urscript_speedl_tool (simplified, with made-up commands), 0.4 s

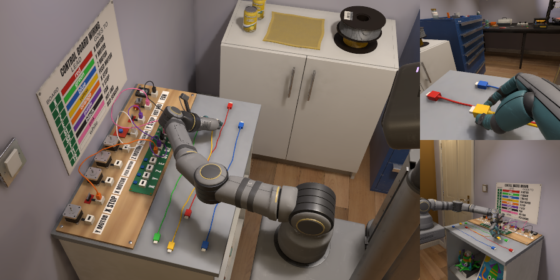R 16 1063 1056, 19 70 69, 95 4 -30, 4, tips 13 28 104, 13 53 105, 5 37 55. Base. Camera 1960, 0 74 68, 100 0 0

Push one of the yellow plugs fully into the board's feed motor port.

speedl(in_tool([0.036, 0.031, -0.063, -0.06, -0.43, 0.58]), a=5)
rq_move(255)
set_thumb([0.000, -0.006, 0.002])
set_index([0.000, 0.005, 0.003])
set_middle([0.000, 0.000, 0.000])
set_base([0.000, 0.000, 0.000])
